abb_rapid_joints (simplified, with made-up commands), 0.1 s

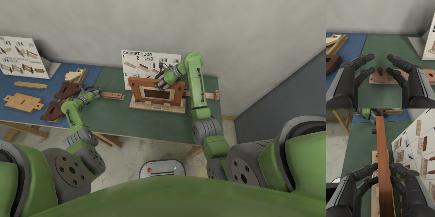R joints -3 -1 54 62 81 -122 71, 565 -11 242, 16 64 -76, 97 -23 1, 16, tips 18 -10 144, 18 21 148, -18 21 148, -18 -10 143. L joints 37 20 19 35 82 -54 18, 684 439 80, 87 -18 -45, -21 -98 0, 28, tips 19 22 146, 18 -22 147, -18 -22 147, -18 22 147. Torso joints 787. Base. Head -5 62. Camera 97 -4 815, 47 -4 -88, -8 -100 0
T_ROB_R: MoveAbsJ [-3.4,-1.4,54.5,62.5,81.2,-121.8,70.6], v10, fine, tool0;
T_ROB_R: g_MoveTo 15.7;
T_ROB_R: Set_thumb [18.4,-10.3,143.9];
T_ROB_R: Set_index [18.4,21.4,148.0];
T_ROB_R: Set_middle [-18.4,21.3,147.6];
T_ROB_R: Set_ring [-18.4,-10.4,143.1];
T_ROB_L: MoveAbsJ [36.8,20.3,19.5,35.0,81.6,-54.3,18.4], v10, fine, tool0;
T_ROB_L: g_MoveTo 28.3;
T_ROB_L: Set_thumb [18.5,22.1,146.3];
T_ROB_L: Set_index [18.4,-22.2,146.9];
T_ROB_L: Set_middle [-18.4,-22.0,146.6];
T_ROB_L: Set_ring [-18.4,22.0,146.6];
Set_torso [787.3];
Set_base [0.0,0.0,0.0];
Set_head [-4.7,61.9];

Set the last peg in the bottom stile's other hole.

T_ROB_R: MoveAbsJ [-3.4,-1.1,54.2,61.9,81.4,-122.1,70.6], v30, fine, tool0;
T_ROB_R: g_MoveTo 0.5;
T_ROB_R: Set_thumb [18.9,12.4,130.2];
T_ROB_R: Set_index [18.4,-14.7,131.8];
T_ROB_R: Set_middle [-18.4,-12.9,132.5];
T_ROB_R: Set_ring [-18.4,20.4,123.1];
T_ROB_L: MoveAbsJ [36.3,22.7,16.8,33.3,82.8,-52.8,15.8], v150, fine, tool0;
T_ROB_L: g_MoveTo 28.7;
T_ROB_L: Set_thumb [18.5,22.7,146.3];
T_ROB_L: Set_index [18.4,-22.1,146.9];
T_ROB_L: Set_middle [-18.4,-21.9,146.6];
T_ROB_L: Set_ring [-18.4,22.7,146.7];
